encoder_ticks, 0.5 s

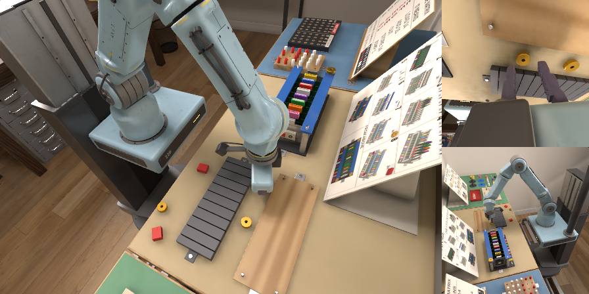R joints 12 33 6 115 -16 37 -35, 511 -64 45, 0 0 -100, 39 -92 0, 34. Torso joints 459. Base. Camera 632 -383 567, -37 53 -76, 88 46 -11
2189,2421,2113,3360,1867,2472,1651,34,459,0,0,2048

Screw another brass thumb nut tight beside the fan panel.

2185,2444,2110,3368,1870,2437,1662,34,459,0,0,2048
